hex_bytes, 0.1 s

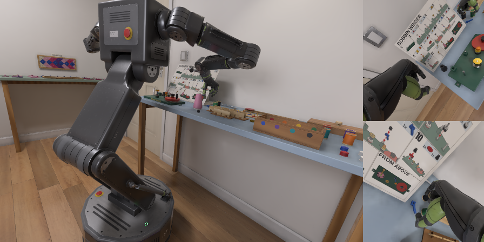R 193 143 1078, 6 100 -6, 76 0 65, 36, tips 15 10 117, 15 79 112, 6 43 74, -10 40 66, -22 39 60. L -244 -10 1330, 0 100 1, -93 0 -36, 13, tips 15 -27 124, 15 -67 125, 6 -44 74, -10 -41 66, -21 -40 60. Base. Camera 1005, 3 28 96, 100 -9 0

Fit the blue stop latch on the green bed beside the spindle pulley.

80180581C800800800C3D8048357FC8047CB7FE800800800800800800800800800800800800800800800DEA800800800800800800800800800800800800800800800800800800
